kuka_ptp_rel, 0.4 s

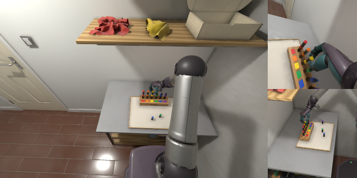R joints 7 50 -6 91 -109 -41 68, 611 7 156, 0 7 -100, 71 71 5, 18, tips 15 31 124, 23 66 125, 5 62 125, -10 43 56, -22 42 51. Torso joints 785. Base. Camera 21 156 868, 65 2 -76, 3 -100 0

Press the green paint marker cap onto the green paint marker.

PTP_REL {A1 -0.61, A2 -2.57, A3 -1.05, A4 0.97, A5 -1.34, A6 -1.15, A7 1.97}
GRIP(19.6)
SET_index({index_x 0.0, index_y -1.9, index_z 0.0})
SET_middle({middle_x 1.0, middle_y 0.6, middle_z 0.1})
SET_ring({ring_x 0.1, ring_y -1.6, ring_z 8.9})
SET_little({little_x 0.2, little_y -0.7, little_z 4.9})
